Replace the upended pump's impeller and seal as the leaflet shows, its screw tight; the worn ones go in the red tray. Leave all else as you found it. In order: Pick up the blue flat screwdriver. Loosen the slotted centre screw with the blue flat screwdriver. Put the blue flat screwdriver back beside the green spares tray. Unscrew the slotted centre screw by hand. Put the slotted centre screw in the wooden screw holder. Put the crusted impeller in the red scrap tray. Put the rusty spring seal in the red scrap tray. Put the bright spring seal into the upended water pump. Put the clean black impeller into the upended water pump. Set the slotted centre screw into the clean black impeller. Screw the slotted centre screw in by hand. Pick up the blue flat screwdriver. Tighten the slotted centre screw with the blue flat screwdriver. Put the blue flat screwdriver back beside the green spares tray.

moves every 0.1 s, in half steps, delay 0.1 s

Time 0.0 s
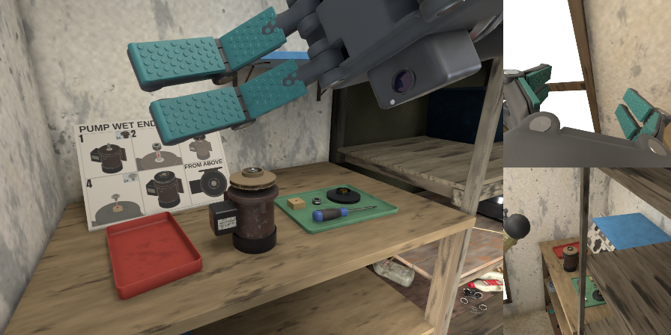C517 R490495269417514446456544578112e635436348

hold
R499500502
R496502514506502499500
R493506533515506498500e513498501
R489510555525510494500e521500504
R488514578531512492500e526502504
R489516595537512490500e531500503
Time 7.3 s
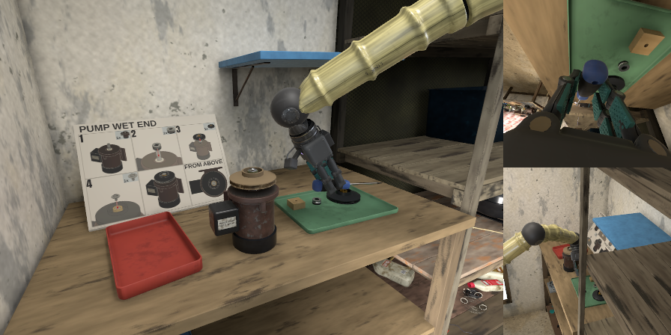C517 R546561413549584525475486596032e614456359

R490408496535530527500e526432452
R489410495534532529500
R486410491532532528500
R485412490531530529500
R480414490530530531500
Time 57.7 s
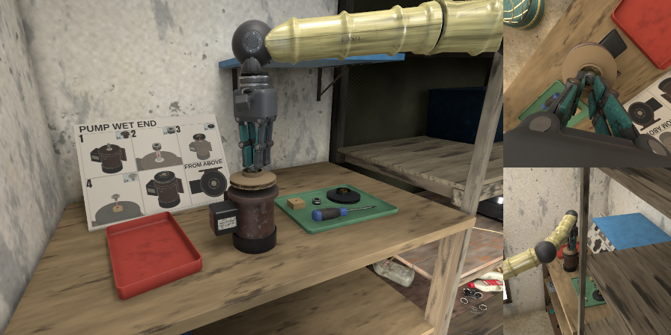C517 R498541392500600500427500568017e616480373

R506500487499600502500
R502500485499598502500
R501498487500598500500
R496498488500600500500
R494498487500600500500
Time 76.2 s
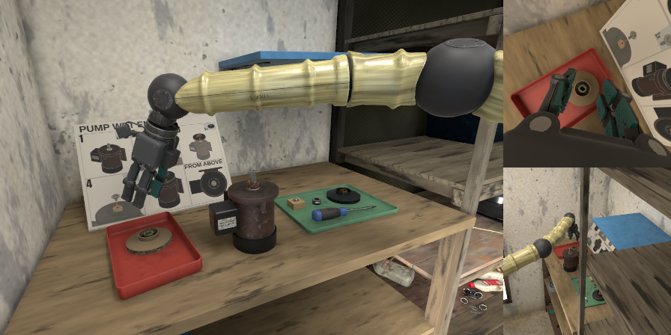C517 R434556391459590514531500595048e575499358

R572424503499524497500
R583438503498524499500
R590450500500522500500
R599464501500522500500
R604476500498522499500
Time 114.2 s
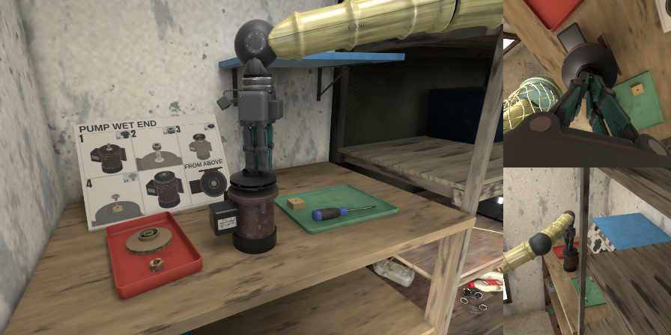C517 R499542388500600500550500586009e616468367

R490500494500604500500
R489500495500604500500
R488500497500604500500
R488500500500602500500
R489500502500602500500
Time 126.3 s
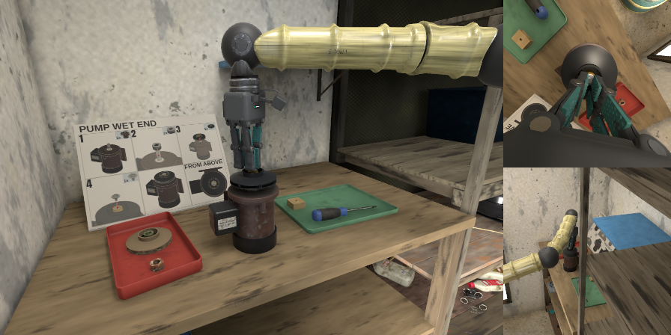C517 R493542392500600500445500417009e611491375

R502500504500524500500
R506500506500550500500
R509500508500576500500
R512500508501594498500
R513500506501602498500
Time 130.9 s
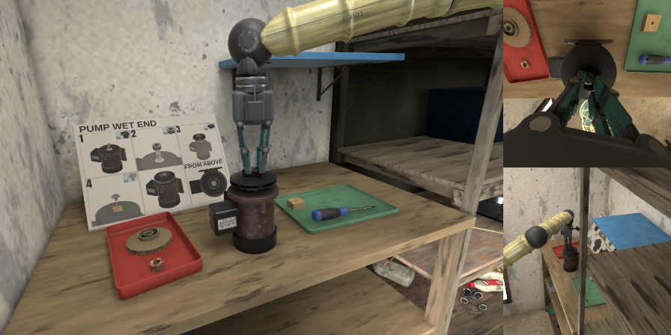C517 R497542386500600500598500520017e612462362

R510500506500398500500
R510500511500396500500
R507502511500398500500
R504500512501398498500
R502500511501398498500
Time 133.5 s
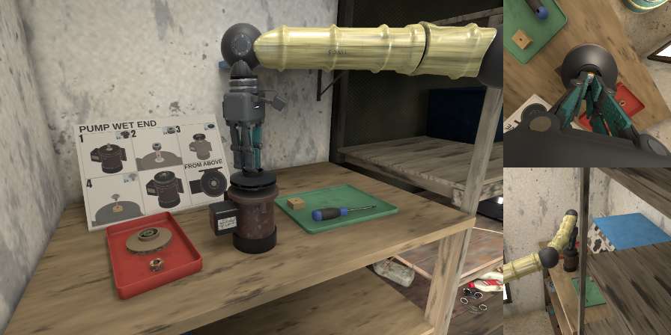C517 R493543392501600500445500417009e611492375

R509500508500576500500
R512500508500594500500
R513500506501602498500
R514500504501604498500
R515500502501604498500
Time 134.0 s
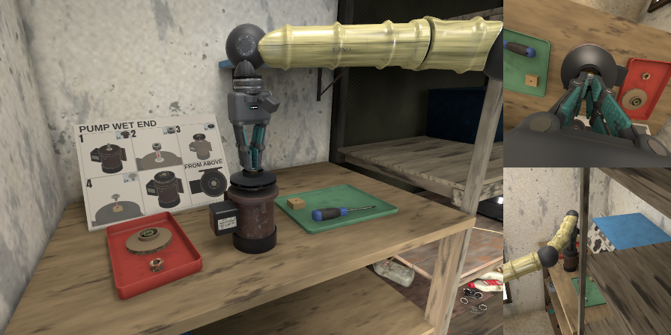C517 R495543393500600499403500475009e613488375

R514500500501604498500
R514500497501604498500
R513500494501604498500
R511500493499604497500
R511500490498604499500
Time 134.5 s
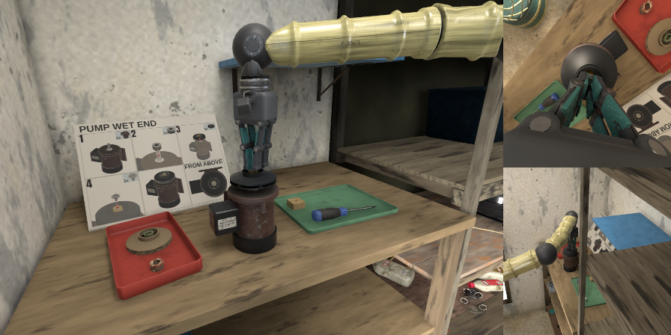C517 R498543392500600500425500566009e617482374

R508500488500606500500
R506500487500604500500
R503500488498604499500
R500500488498604499500
R498500489499606497500
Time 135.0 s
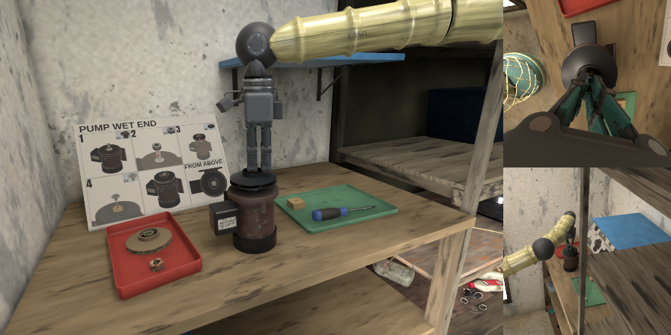C517 R500543389499600500512500599009e618474371

R495500490499604497500
R494500491500604500500
R491500492500604500500
R490500494500604500500
R489500495500606500500
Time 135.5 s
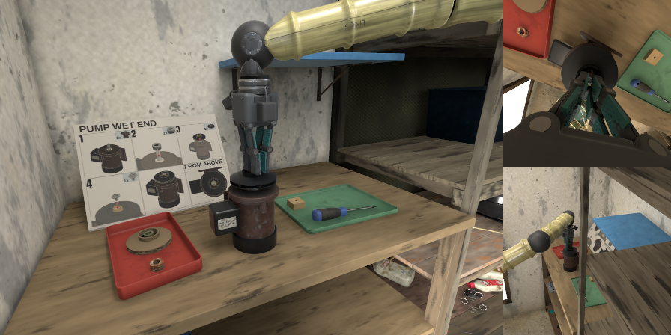C517 R498543387500600500589500545009e614466365

R488500500500604500500
R489500502500604500500
R490500505501604498500
R490500505501600498500
R494500506501574498500
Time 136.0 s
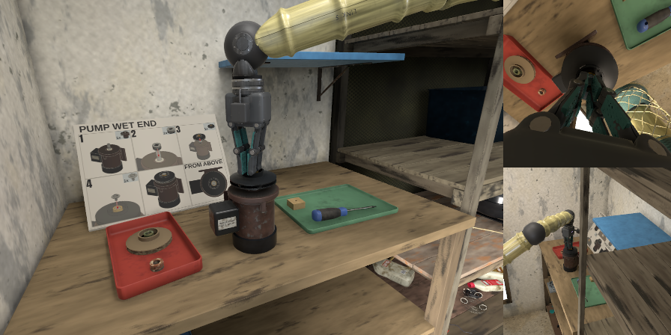C517 R494543387500600499587500450009e607458357

R498500503500548500500
R499500502500522500500
hold
hold
R500500500502500501510
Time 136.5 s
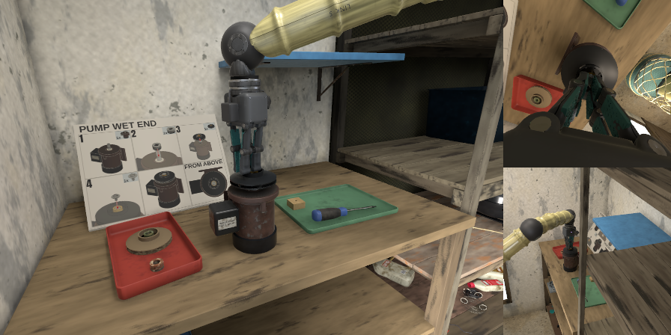C517 R493543388500600499560499420009e604455354

R500500500502500501508
hold
hold
R501498498500496500500
R502496497500476500500e502500501
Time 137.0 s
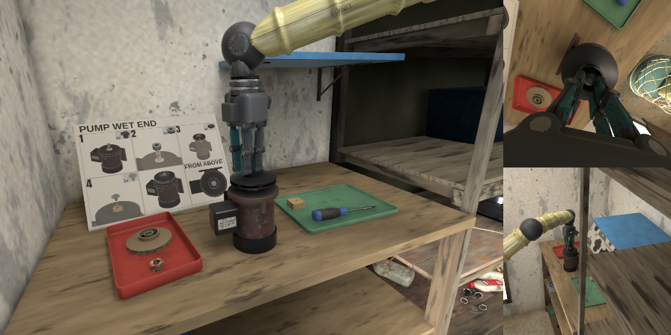C517 R493543388500600500560500420020e605455354

R503496495500452500500
R507496493500426500500
R511498493500406500500
R514500497500400500500
R513502499501400498500
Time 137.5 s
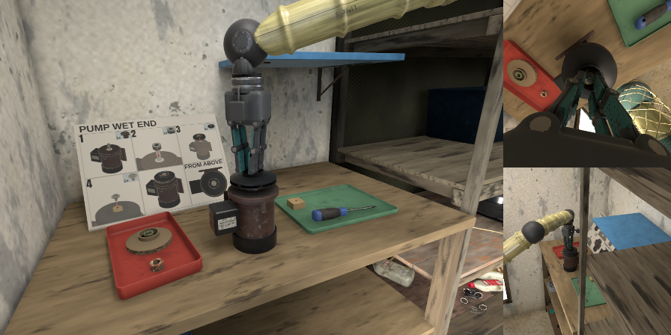C517 R495542386500600500593500463018e609458358

R512500500501398498500
R511500502500398500500
R513500506500396500500
R512500508498396499500
R509500508498396499500
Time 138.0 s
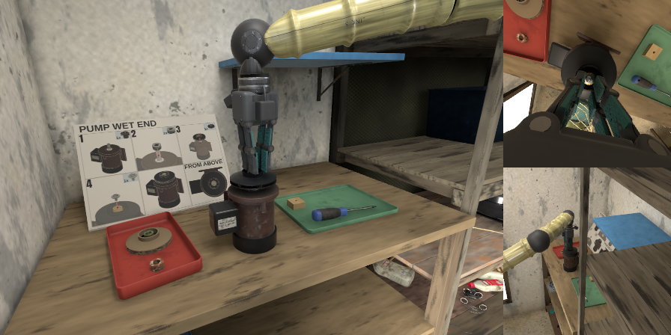C517 R498542387500600500583500556018e615466366

R506502509500398500500
R504500512500400500500
R501500513500398500500
R498500511500398500500
R497500512500398500500
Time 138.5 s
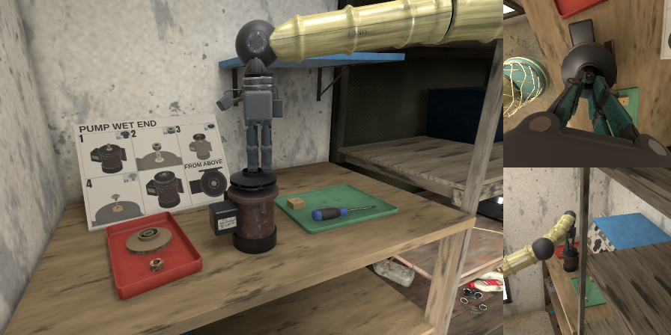C517 R500542390500600500500500600018e618475371

R494500513500398500500
R492502509500398500500
R489500507500396500500
R490500505500398500500
R488500504502396501500
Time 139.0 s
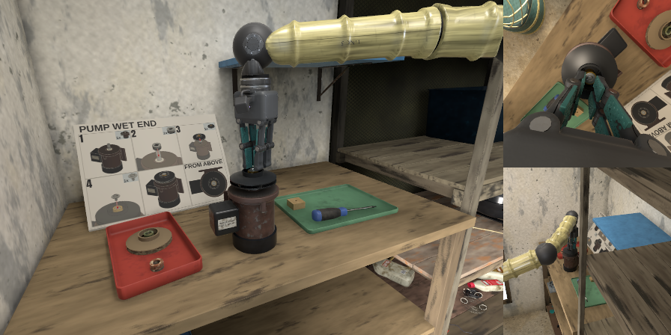C517 R498542393500600499417500556018e616483374

R487500501502398501500
R487500499500398500500
R486500496500398500500
R487502494500398500500
R491502492502402501500
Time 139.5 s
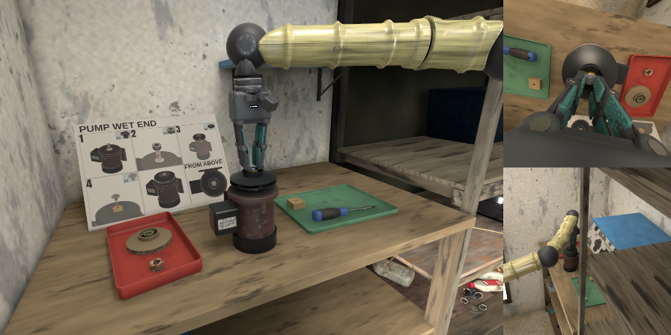C517 R495542393500600499407500462018e613489375

R494504491502426501500
R496504495500452500483
R497502498500478500500
R498502499501494498500
hold
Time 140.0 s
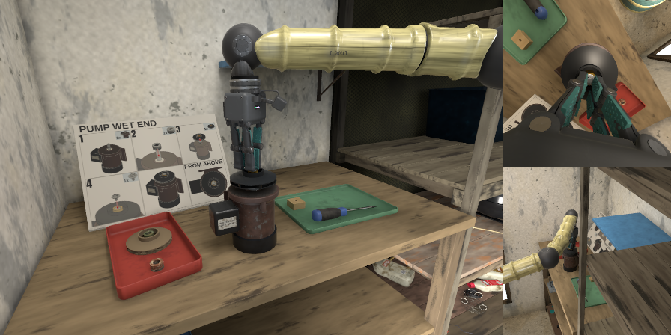C517 R493543392500600500445500417010e611492375

hold
hold
R502500504500526500500
R506500506500552500500
R509500508500576500500
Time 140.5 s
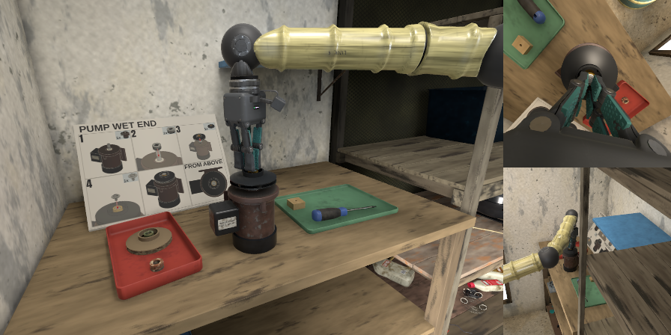C517 R493543392501600500435500424009e611492375

R512500508500594500500
R513500506500602500500
R514500504501602498500
R515500502501604498500
R514500500501604498500
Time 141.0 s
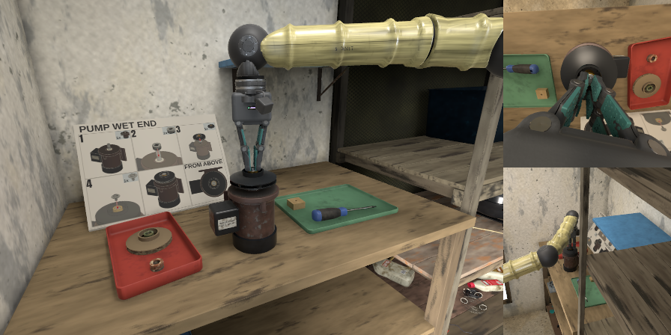C517 R496543393500600500400500503009e614487375

R514500497501604498500
R513500494499604497500
R511500493498604499500
R511500490500606500500
R509500489501606498500
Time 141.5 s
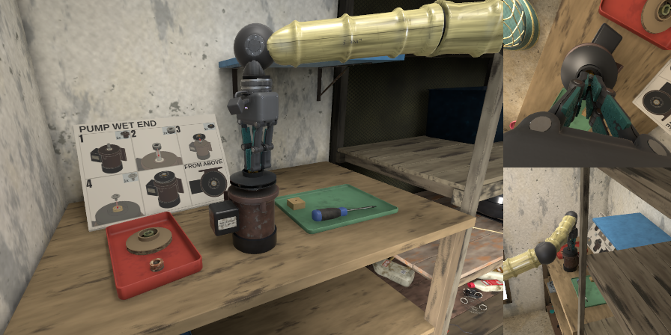C517 R499543392499600500447500585009e617481373

R505500489499604497500
R503500488498604499500
R501500487500604500500
R498500489500602500500
R496500488498604499500
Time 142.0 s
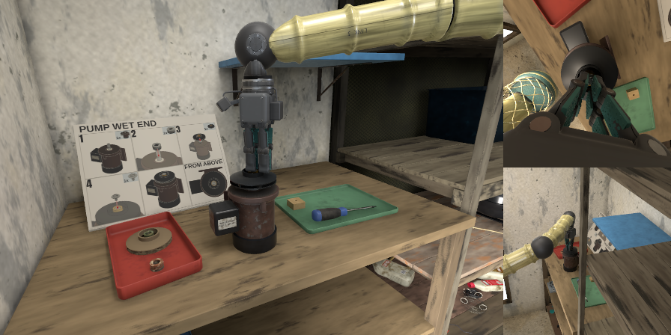C517 R499543388499600500541500591009e617473370

R494500491498604499500
R491500492501604498500
R490502494501604498500
R489502495500604500500
R488502500500604500500
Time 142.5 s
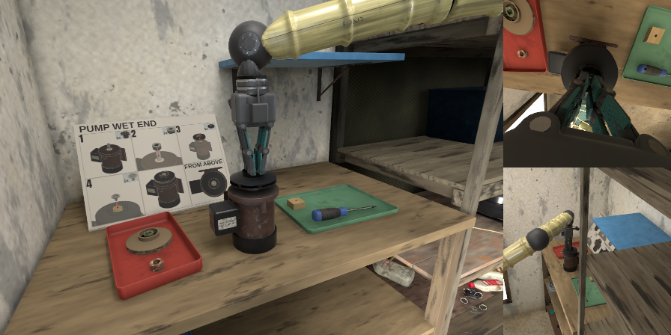C517 R497543386500600500599500517009e613464364

R489502502500604500500
R490502505500606500500
R491502506500600500500
R494500506500574500500
R495500504501548498500
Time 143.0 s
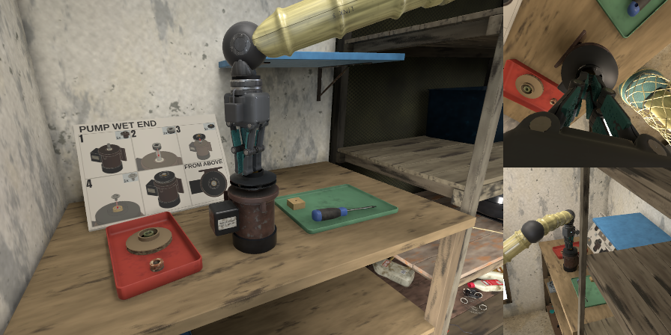C517 R494543387500600500572500430009e606457356

R499500502501524498500
hold
hold
R500500500500500500515
hold
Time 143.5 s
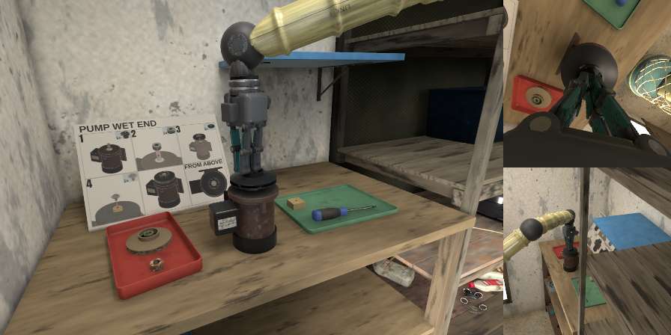C517 R493543388500600500560500420009e604456354

hold
hold
R501500498500498500500
R502494497500480500500
R505488496500458500500
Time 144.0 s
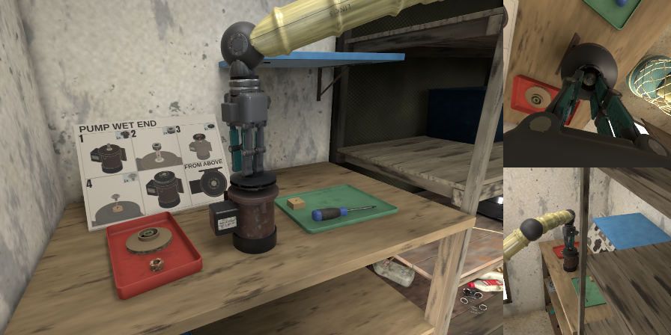C517 R493543388501600500562500422024e605456354

R506488494500434500500
R509496494500418500500
R509500496500412500500
R511500498500412500500
R511500498500412500500
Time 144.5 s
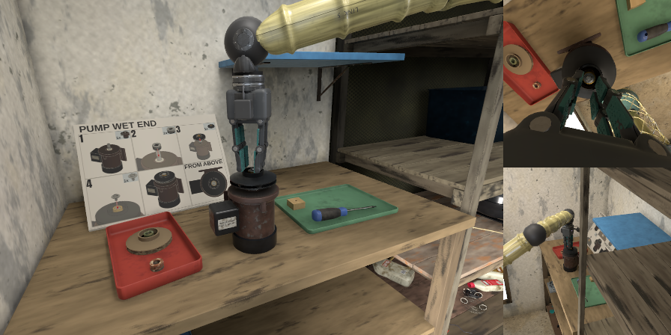C517 R496541386500600500598500480024e609460359

R512500500500410500500
R510496504500410500500
R510494504498416499500
R508494503498436499500
R503498502500460500500
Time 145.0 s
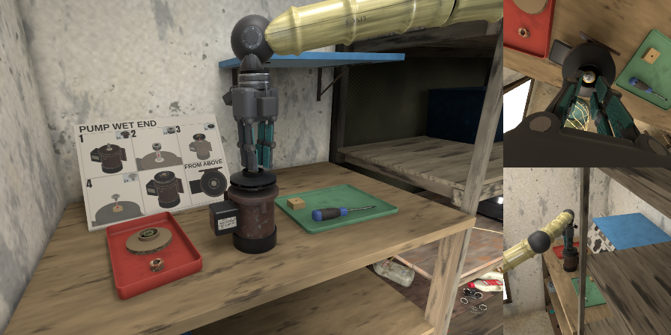C517 R498540387500600500582500558024e615466366

R502500501500480500500
hold
hold
hold
R510480504503490495500
R526460512505478489526
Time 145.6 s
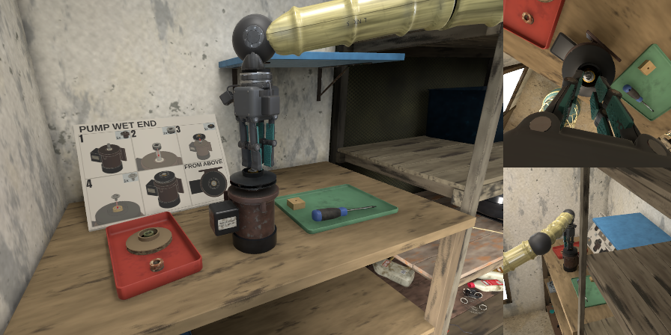C517 R499540387500600500573500568024e616468367

R554458527504468483500
R579472543504460479500
R594488553502456475500
R597500552500456474500
R594514550498456473500
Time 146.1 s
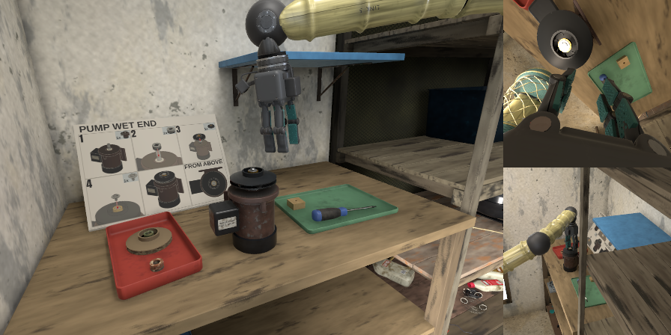C517 R515532396515599506547488587050e623465367

R592526549498456473500
R586544547497456472500
R578560542495456471500
R564578534492458469500
R549592527490460467500
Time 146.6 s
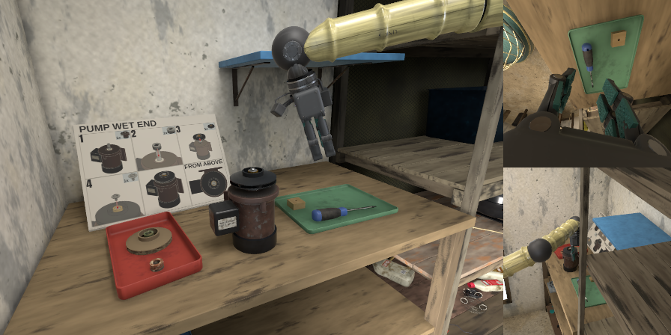C517 R539541409535593513503485599050e633468371

R535600520489460469500
R525602513488462471500
R513586506491474480500
R504564500496486488500
R503536499
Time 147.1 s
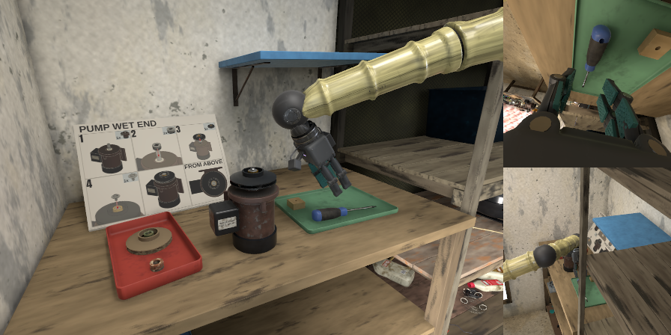C517 R549567414553583519468499595050e628479375

hold
hold
hold
hold
hold
R492516497
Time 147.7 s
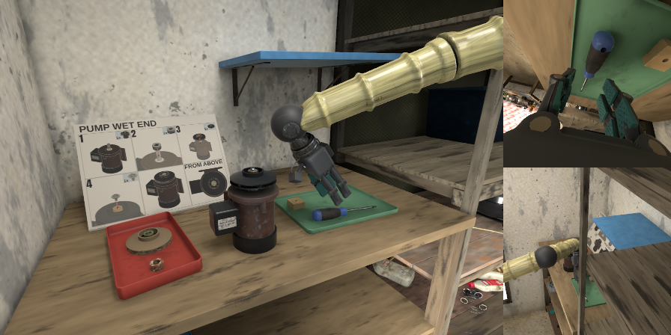C517 R549571414554582520465500594050e626481376

R487532499
R486542500
R489540498500502500500
R495538497
R498532499
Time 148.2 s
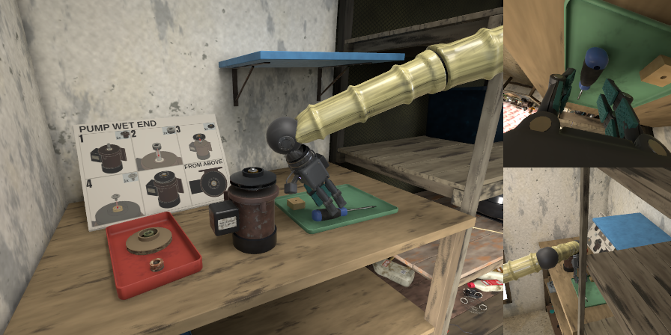C517 R546579414554582519466500594050e622485376

R500518500
hold
hold
R500500500500500500460
R500500500500500500460
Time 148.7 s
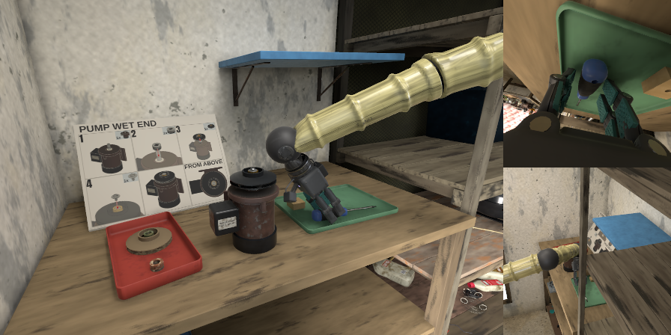C517 R546584414554582519466500594050e621487377

R500500500500500500460
R500498500500500500467
hold
hold
R499476497
R499450497501500503500
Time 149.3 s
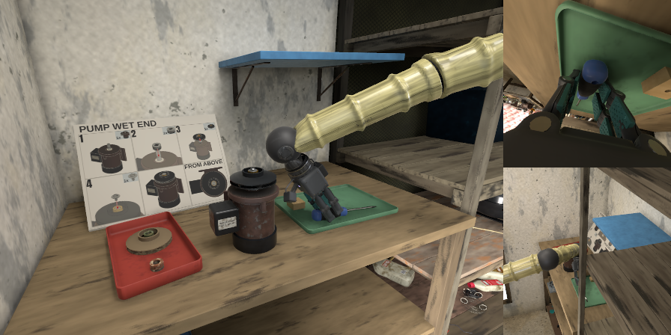C517 R546584414554582519466500594032e621488377

R498424499503502507500
R497408498504504512500
R495398497507506523500
R493394496509510534500
R492394495510514540500
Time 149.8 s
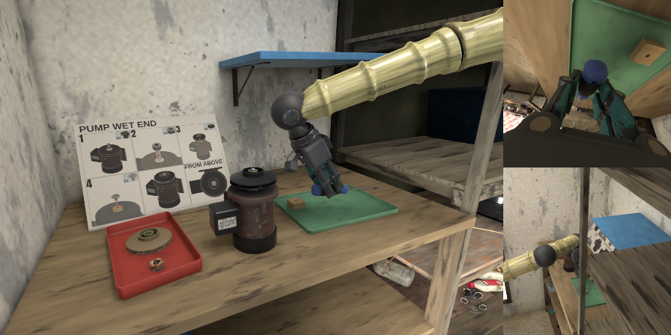C517 R545563414546586521469493595032e630476375

R489396495511516542500
R485396493509516546500e583474493
R482396491509516546500
R479398489506516546500
R474398486506514546500
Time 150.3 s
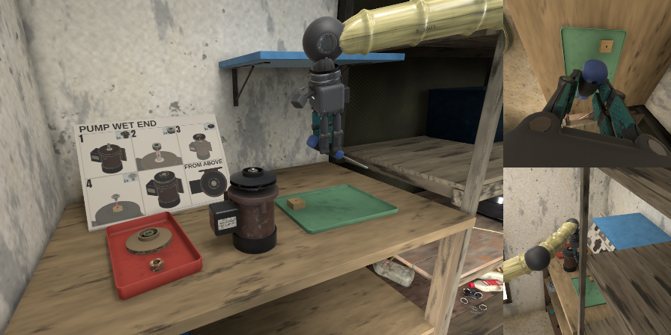C517 R542535412511596526490475596032e652466372

R469398482503516547500
R462402478502516546500
R452410474500514545500
R439414469499514547500
R432428462498514548500
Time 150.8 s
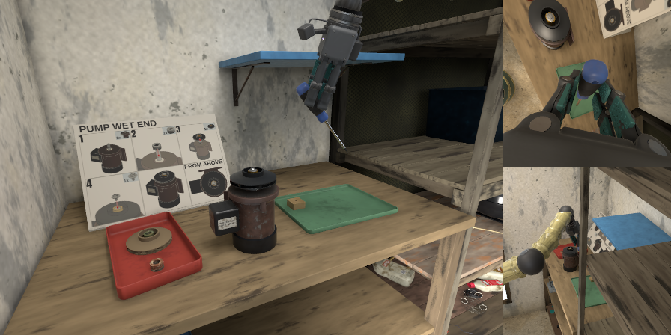C517 R532508407473592529516474595032e665462369

R422442455497512550500
R414460453495512549500e494508506
R409480449493512548500e485512509
R411504450493510545500
R425524455494506539500
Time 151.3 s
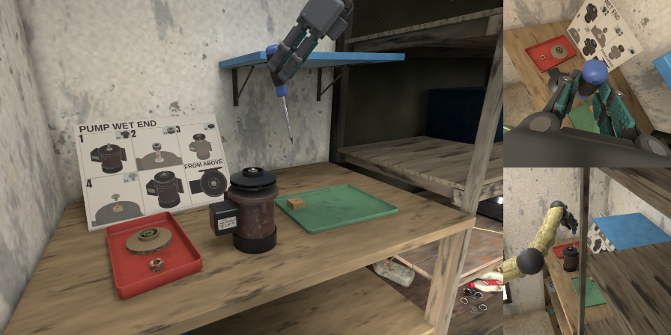C517 R511493395440573532537490592032e664462369

R452534472497502524500
R481536488
R495526497
hold
hold
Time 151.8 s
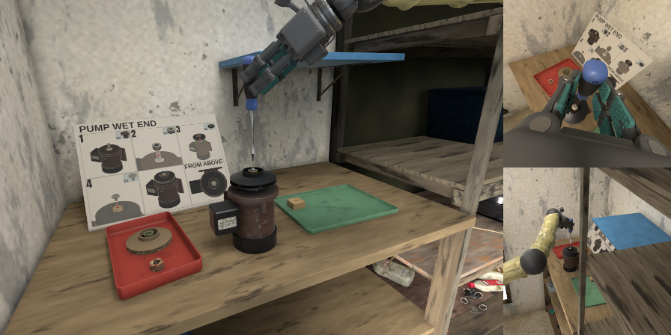C517 R500500389428562532541500591032e661465371

hold
hold
R498510499
R498518496
R498518496
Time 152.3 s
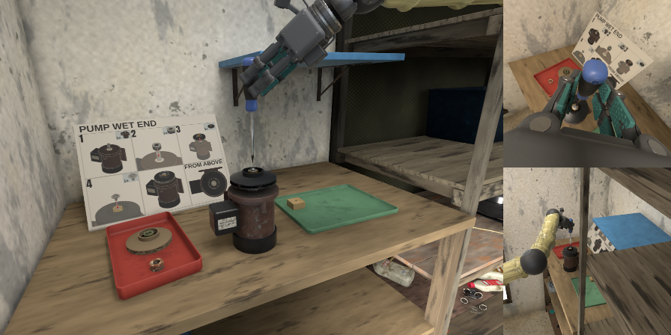C517 R500501388428562532540500591032e660465371

R501512498
R500506500
hold
hold
R499500497501508498500
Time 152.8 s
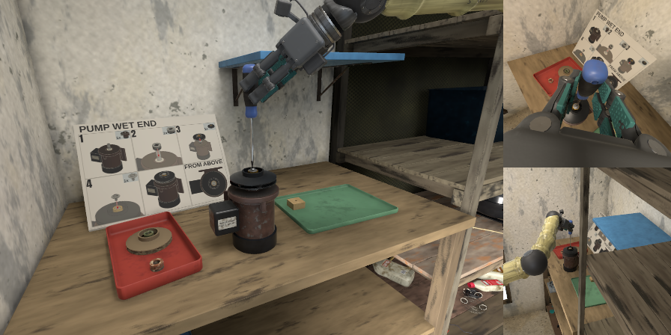C517 R500504388428562532540500591032e660466371

R500498496500516500500
R500498496500524500500
R499498497500524500500
R498502496501516498500
R499506497
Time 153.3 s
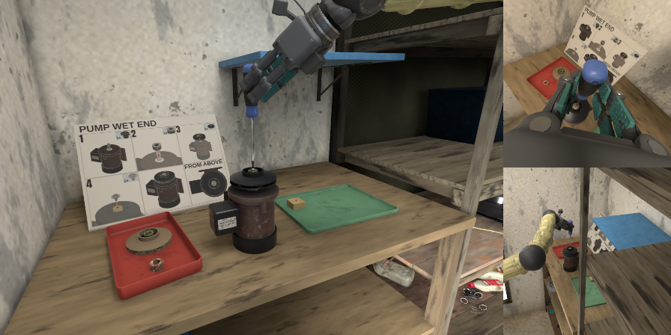C517 R500504388434562542554500584032e657461369

hold
R500506500498500499500
hold
hold
R498502499
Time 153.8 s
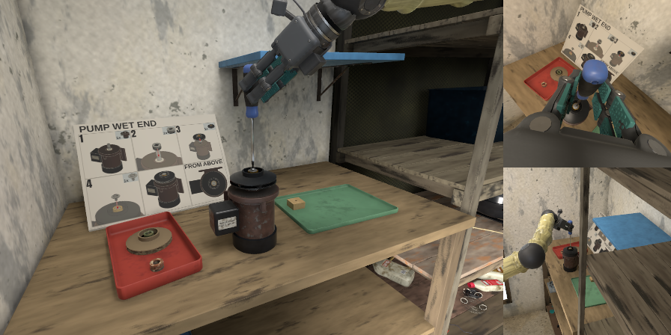C517 R500504387435561544556500583032e656460368

R500498500
hold
hold
R499500497
R499506497
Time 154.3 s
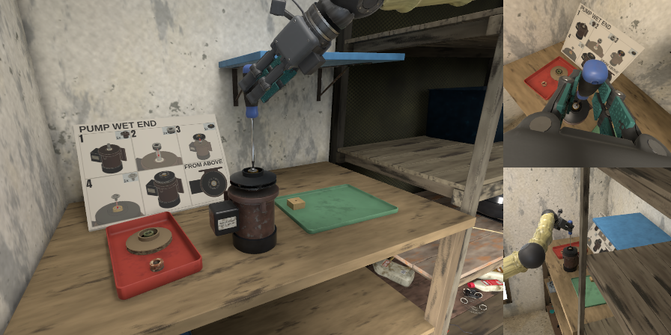C517 R500504387435562544556500583032e656460368

hold
hold
hold
R499502502498496499500
R499498502498492499500
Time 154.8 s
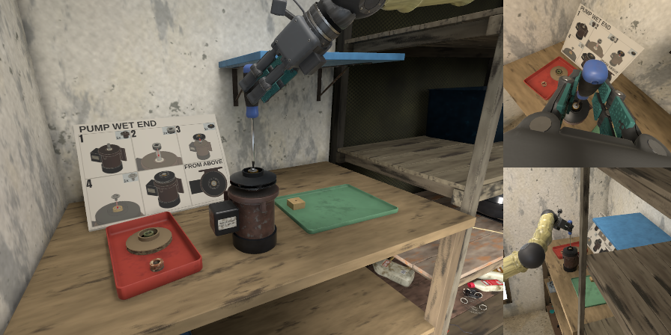C517 R500504387435562544556500583032e656460368

R500498500500492500500
R500498500500494500500
R500500500500496500500
R500504500500500500500
R499504497500512500500
